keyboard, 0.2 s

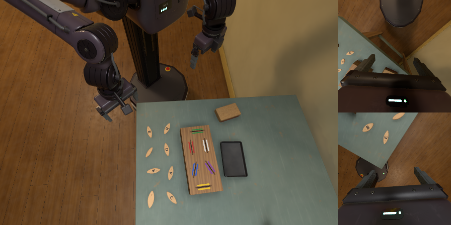R -160 555 245, 0 100 0, -73 0 -68, 110. L 143 511 445, 0 100 0, 73 0 68, 110. Camera 698, 2 92 38, 100 -2 0

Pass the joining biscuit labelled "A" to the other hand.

R> d7 f2 s13 k1 e2 x10 L> r1 s3 q2 j1 x20
